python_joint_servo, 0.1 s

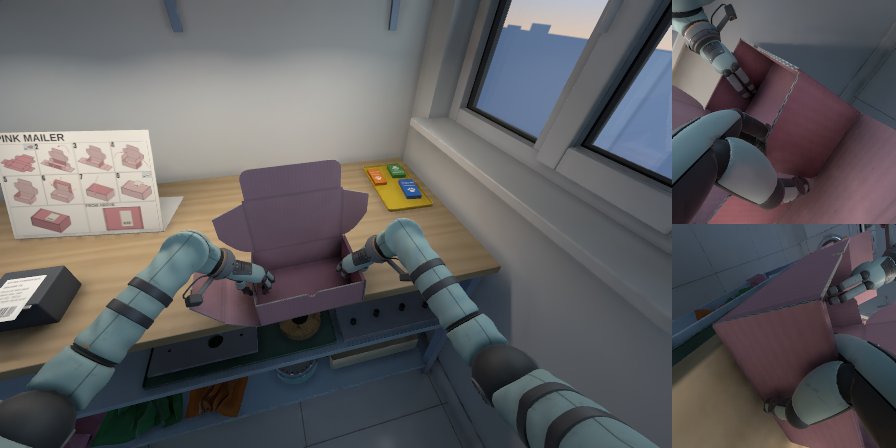R joints 46 16 -11 69 80 -88 -61, 604 -114 817, 42 -1 -91, -9 99 -5, 4, tips 11 30 104, 18 46 104, 3 47 104. L joints 47 29 -27 78 93 -85 -34, 562 120 831, 17 1 -99, -11 99 -1, 18, tips 13 -24 104, 18 -56 105, 3 -55 105. Torso joints 243. Base. Head -7 33. Camera 147 -10 1378, 76 -10 -65, -12 -99 2
right.servo_j([0.803, 0.287, -0.197, 1.204, 1.390, -1.543, -1.062])
right.gripper.move(0.004)
right.move_thumb(0.011, 0.030, 0.104)
right.move_index(0.018, 0.046, 0.104)
right.move_middle(0.003, 0.047, 0.104)
left.servo_j([0.818, 0.514, -0.468, 1.355, 1.621, -1.485, -0.587])
left.gripper.move(0.018)
left.move_thumb(0.013, -0.024, 0.104)
left.move_index(0.018, -0.056, 0.105)
left.move_middle(0.003, -0.055, 0.105)
torso.move(0.243)
base.move(0.000, 0.000, 0.000)
head.move(-0.122, 0.577)

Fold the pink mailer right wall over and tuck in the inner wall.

right.servo_j([0.792, 0.283, -0.195, 1.202, 1.384, -1.526, -1.087])
right.gripper.move(0.000)
right.move_thumb(0.016, 0.055, 0.092)
right.move_index(0.017, 0.034, 0.098)
right.move_middle(0.004, 0.042, 0.101)
left.servo_j([0.827, 0.552, -0.458, 1.445, 1.612, -1.486, -0.431])
left.gripper.move(0.021)
left.move_thumb(0.013, -0.023, 0.105)
left.move_index(0.018, -0.055, 0.105)
left.move_middle(0.003, -0.056, 0.105)
